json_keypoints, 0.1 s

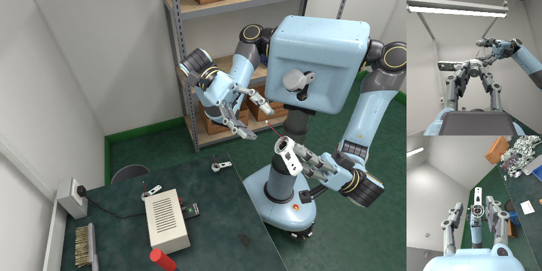R 609 -28 612, 47 87 -15, 53 -41 -75, 50. L 598 43 555, 30 -76 58, -84 -50 -22, 19. Camera 967 66 942, -60 -38 -70, -47 88 -8
{"right": {"points": [553.0, -132.5, 629.7, 591.1, -13.8, 638.1, 627.6, -42.3, 586.1]}, "left": {"points": [561.1, 133.9, 485.9, 581.2, 33.1, 550.8, 613.9, 52.8, 559.4]}}

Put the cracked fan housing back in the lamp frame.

{"right": {"points": [516.3, -139.4, 628.3, 534.9, -15.0, 629.6, 576.7, -43.6, 573.5]}, "left": {"points": [535.7, 148.4, 494.0, 543.2, 42.4, 551.9, 569.7, 53.8, 561.3]}}
